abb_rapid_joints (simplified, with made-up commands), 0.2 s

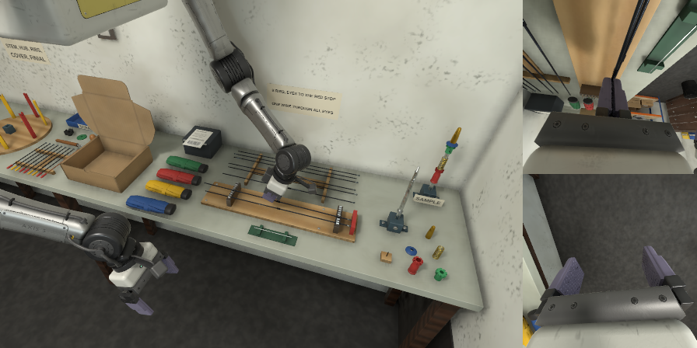R joints -35 19 -15 102 -6 -40 28, 195 -260 98, 42 0 -91, 0 -100 0, 94. L joints 16 12 -46 63 34 -86 33, 338 127 72, -38 0 -93, 0 -100 0, 2. Torso joints 650. Base. Camera 535 -520 742, -25 72 -65, 95 32 -1
T_ROB_R: MoveAbsJ [-35.2,19.3,-14.7,102.3,-5.6,-40.4,27.9], v10, fine, tool0;
T_ROB_R: g_MoveTo 94.0;
T_ROB_L: MoveAbsJ [15.9,11.6,-46.4,62.8,33.8,-85.7,32.9], v10, fine, tool0;
T_ROB_L: g_MoveTo 2.1;
Set_torso [650.0];
Set_base [0.0,0.0,0.0];

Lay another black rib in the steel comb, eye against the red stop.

T_ROB_L: MoveAbsJ [16.3,10.7,-46.5,59.8,33.6,-83.8,31.9], v60, fine, tool0;
T_ROB_L: g_MoveTo 0.3;
